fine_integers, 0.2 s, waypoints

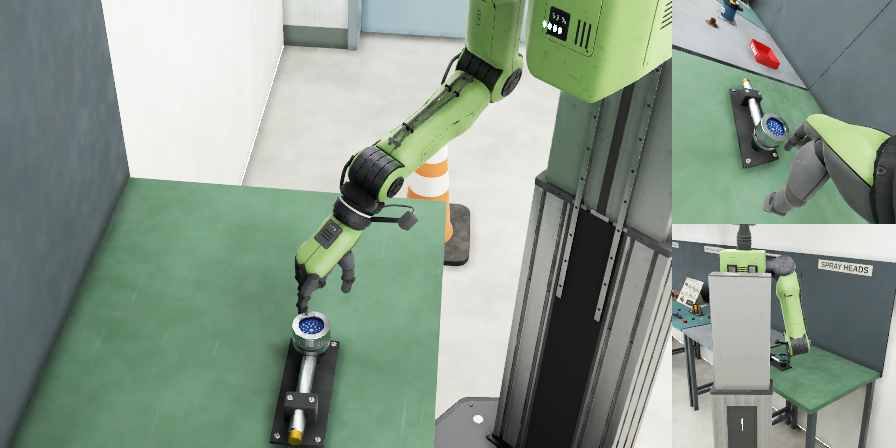R 338 -233 76, 0 -4 -100, 99 -11 1, 48, tips 15 4 125, 15 90 125, 6 44 74, -10 41 66. Camera 1124 596 1207, -53 -54 -65, -72 70 0
33773,-23325,7551,23107,20779,-404,4832,1525,374,12470,1489,9048,12545,620,4365,7420,-990,4059,6600

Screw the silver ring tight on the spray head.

32384,-20278,7652,23098,21148,-154,4807,1529,355,12467,1511,8903,12553,622,4366,7431,-994,4076,6582
